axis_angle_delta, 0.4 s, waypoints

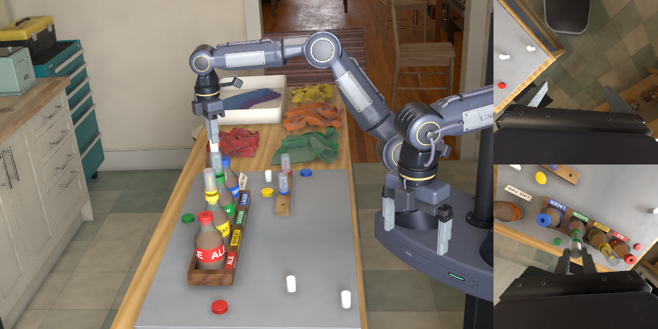R 379 -600 1173, 0 0 -100, 26 96 0, 22. L 429 119 1189, 0 0 -100, 0 100 0, 110. Base. Camera 1246 708 1829, -54 -72 -43, -77 63 -9

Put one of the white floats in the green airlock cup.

right position: 0.0 0.2 -0.9; gripper: 1.9
left position: 0.0 0.0 0.0; rotation: -0.69 -0.72 -0.02 0.1
base: 0.0 0.0 0.0
